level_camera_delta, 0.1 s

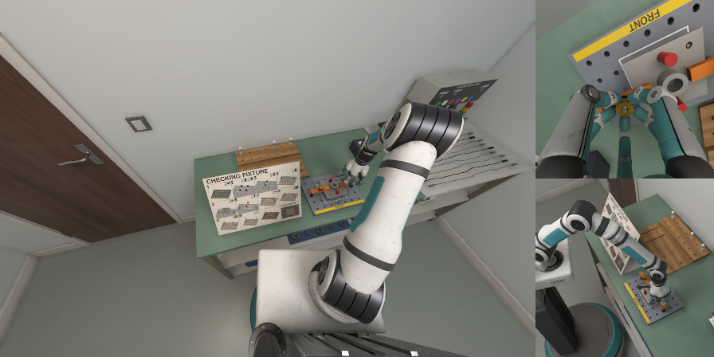R 431 770 546, 0 100 -1, -44 0 90, 28, tips 0 -22 145, 21 -7 145, 13 17 146, -13 18 145, -22 -7 145. Base. Camera 861, 0 81 59, 100 0 0

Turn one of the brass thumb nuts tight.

R500500500500447500499t500500500i500500499m500499500r501499500l500500500
